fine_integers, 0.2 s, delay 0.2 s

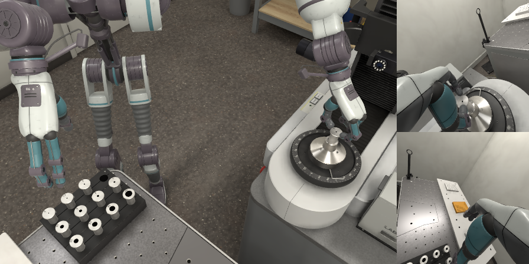R 657 28 386, 0 0 -100, 100 0 0, 119, tips 21 -14 152, 30 130 154, 6 130 155. L 475 739 157, 1 1 -100, -87 -50 -1, 15, tips 24 -32 134, 26 -80 137, 8 -56 79. Camera 1119 282 954, -65 4 -76, 8 100 -1
65720,2753,38643,22211,22209,-15,11900,2126,-1354,15192,2996,12955,15362,572,13024,15452,47499,73861,15666,-27088,15705,-100,1546,2440,-3224,13446,2568,-8040,13662,845,-5580,7851

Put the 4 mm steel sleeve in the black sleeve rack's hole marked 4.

65656,2655,38662,22220,22211,1,11900,2124,-1353,15192,2996,12954,15362,572,13023,15453,47422,73824,19633,-27095,15710,-91,81,2526,-4808,12735,2852,-6452,12914,846,-5582,7840
